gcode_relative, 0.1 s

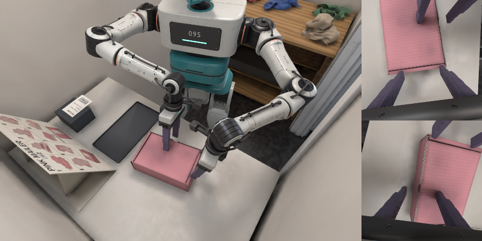R 476 0 69, 27 -2 -96, 96 -9 27, 75. L 545 134 80, -3 -27 -96, -100 10 0, 89. Base. Camera 881 198 800, -56 -21 -80, -31 95 -3

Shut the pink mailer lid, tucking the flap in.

T1 G91 G1 X0.0 Y0.0 Z0.0 A0.0 B0.0 C0.0 S74.8
T2 G91 G1 X0.0 Y0.0 Z0.0 A0.0 B0.0 C0.0 S89.6
